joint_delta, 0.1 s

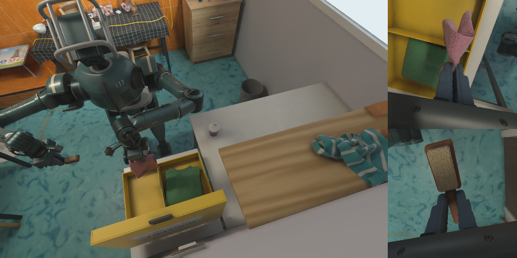R joints 100 70 -82 124 103 -103 -33, 354 -283 979, 0 0 -100, 100 -1 0, 15. L joints 101 28 -79 97 94 -102 -20, 467 90 1023, 14 0 -99, -99 0 -14, 3. Torso joints 317. Base. Camera 788 249 1730, -49 11 -86, 27 96 -3

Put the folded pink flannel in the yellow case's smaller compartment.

R502500502505501499503485 L501504502506501500502497 B527485500
